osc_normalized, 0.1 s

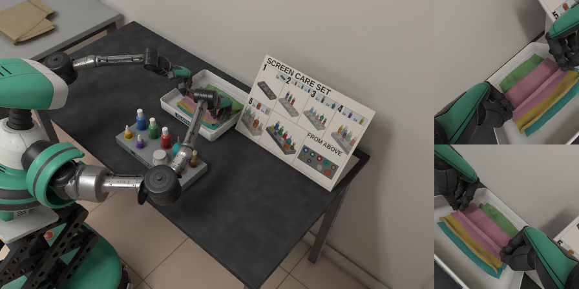R 687 -330 48, 2 8 -100, 99 14 3, 0, tips 13 43 125, 22 49 125, 3 52 126, -13 49 122, -28 50 109. L 712 -158 47, 1 -10 -100, -97 25 -3, 0, tips 14 -41 124, 22 -52 126, 4 -52 125, -13 -49 122, -28 -51 109. Base. Camera -169 -1016 1124, 52 41 -75, 63 -78 1

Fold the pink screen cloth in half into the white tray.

[0.000, 0.000, 0.000, 0.000, 0.000, 0.000, 0.81, -0.001, -0.016, -0.001, -0.001, 0.019, 0.006, 0.005, 0.010, -0.002, 0.006, -0.003, -0.001, 0.003, 0.016, 0.000, 0.000, 0.000, 0.000, 0.000, 0.000, 0.000, 0.79, -0.001, 0.019, -0.002, -0.003, -0.017, -0.006, 0.003, -0.014, -0.002, 0.000, -0.025, -0.001, 0.002, -0.011, 0.000, 0.000, 0.000, 0.000]
